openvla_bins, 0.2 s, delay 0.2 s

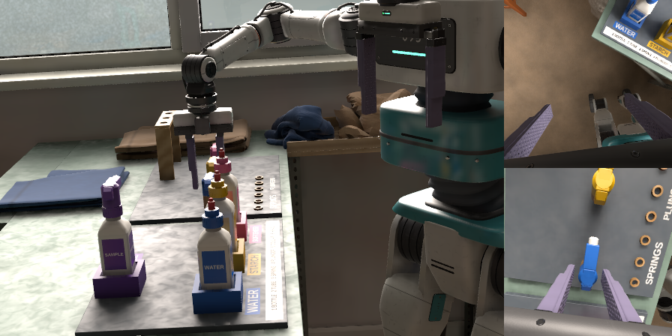R -98 32 1878, 7 96 27, 100 -6 -3, 48. L 226 -85 1266, 6 96 27, -57 -19 80, 128. Base. Camera 610, -6 -96 -27

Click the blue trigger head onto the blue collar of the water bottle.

128 128 128 127 128 129 40 128 128 128 128 128 128 255 128 128 128
